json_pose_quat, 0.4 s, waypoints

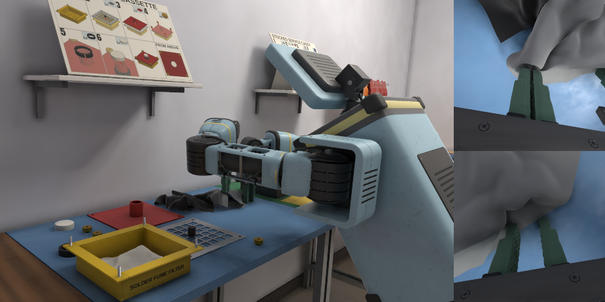R 570 -101 14, 0 0 -100, 0 -100 0, 24. L 566 38 81, 0 -1 -100, 1 -100 1, 2. Base. Camera -293 997 410, 66 -74 -15, -74 -67 4
{"right": {"position": [0.570, -0.101, 0.014], "rotation": [0.000, -1.000, 0.000, -0.001], "gripper": 0.024}, "left": {"position": [0.566, 0.038, 0.081], "rotation": [0.003, 1.000, 0.004, -0.001], "gripper": 0.002}, "base": [0.000, 0.000, 0.000]}

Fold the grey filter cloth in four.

{"right": {"position": [0.570, -0.101, 0.010], "rotation": [-0.001, -1.000, 0.000, 0.000]}, "left": {"position": [0.562, 0.049, 0.080], "rotation": [0.003, 1.000, 0.004, -0.002], "gripper": 0.000}}
